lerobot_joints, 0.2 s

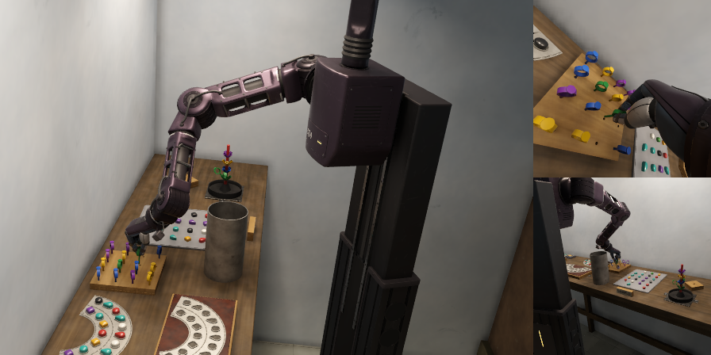R joints 72 19 -124 80 42 -74 118, 505 -138 912, -12 -17 -98, 83 -55 0, 0, tips 13 36 105, 14 45 106, 6 36 59, -9 34 53, -18 33 48. Torso joints 860. Base. Camera 683 1199 1740, -32 -86 -41, -95 31 10
{"j1.pos": 72.3, "j2.pos": 18.8, "j3.pos": -124.0, "j4.pos": 80.3, "j5.pos": 42.4, "j6.pos": -74.5, "j7.pos": 118.1, "grip.pos": 0, "thumb_x.pos": 12.8, "thumb_y.pos": 35.5, "thumb_z.pos": 104.6, "index_x.pos": 14.1, "index_y.pos": 44.9, "index_z.pos": 105.6, "middle_x.pos": 5.5, "middle_y.pos": 36.3, "middle_z.pos": 59.4, "ring_x.pos": -8.7, "ring_y.pos": 33.9, "ring_z.pos": 52.8, "little_x.pos": -17.7, "little_y.pos": 33.3, "little_z.pos": 47.8, "t1.pos": 860.5, "forward.pos": 0.0, "left.pos": 0.0, "turn_left.pos": 0.0}

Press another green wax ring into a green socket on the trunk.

{"j1.pos": 75.7, "j2.pos": 20.0, "j3.pos": -124.5, "j4.pos": 84.7, "j5.pos": 44.3, "j6.pos": -76.3, "j7.pos": 118.5, "grip.pos": 0, "thumb_x.pos": 13.2, "thumb_y.pos": 40.5, "thumb_z.pos": 102.9, "index_x.pos": 14.8, "index_y.pos": 39.7, "index_z.pos": 103.9, "middle_x.pos": 5.5, "middle_y.pos": 36.3, "middle_z.pos": 58.6, "ring_x.pos": -8.7, "ring_y.pos": 34.9, "ring_z.pos": 51.2, "little_x.pos": -17.5, "little_y.pos": 33.3, "little_z.pos": 47.2, "t1.pos": 860.6, "forward.pos": -0.2, "left.pos": -0.1, "turn_left.pos": 0.0}
